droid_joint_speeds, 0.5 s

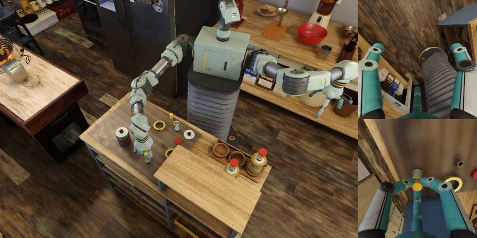R joints 78 24 -71 56 112 -116 -52, 642 -222 103, 0 0 -100, -51 86 0, 15, tips 0 -15 146, 13 7 146, -15 8 146. L joints 115 21 77 114 -82 -101 60, 163 587 281, 0 0 -100, 96 -27 0, 142, tips 0 82 147, 71 -41 147, -71 -41 147. Torso joints 384. Base. Camera 1181 175 1221, -58 -22 -79, -34 94 -1

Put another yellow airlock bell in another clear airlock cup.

[0.00, 0.00, 0.00, 0.00, 0.01, -0.01, 0.00, 0.87, 0.000, -0.023, 0.009, 0.027, 0.014, 0.011, -0.029, 0.016, 0.013, 0.00, 0.00, 0.00, 0.00, 0.00, 0.00, 0.00, 0.00, 0.000, 0.000, 0.000, 0.000, 0.000, 0.000, 0.000, 0.000, 0.000, 0.000, 0.000, 0.000, 0.000]
